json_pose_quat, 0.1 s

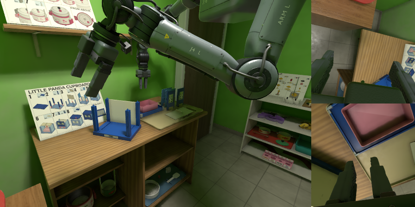R 275 -534 233, 2 0 -100, -97 -23 -2, 26. L 523 127 410, 49 -11 -86, 47 -80 37, 94. Base. Camera 424 587 500, -20 -92 -33, -98 21 2
{"right": {"position": [0.275, -0.534, 0.233], "rotation": [0.005, -0.784, 0.620, -0.009], "gripper": 0.026}, "left": {"position": [0.523, 0.127, 0.410], "rotation": [0.131, 0.920, 0.290, 0.227], "gripper": 0.094}, "base": [0.000, 0.000, 0.000]}

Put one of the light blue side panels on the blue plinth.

{"right": {"position": [0.235, -0.570, 0.232], "rotation": [0.008, -0.693, 0.721, -0.007]}, "left": {"position": [0.524, 0.127, 0.410], "rotation": [0.130, 0.920, 0.290, 0.228]}}
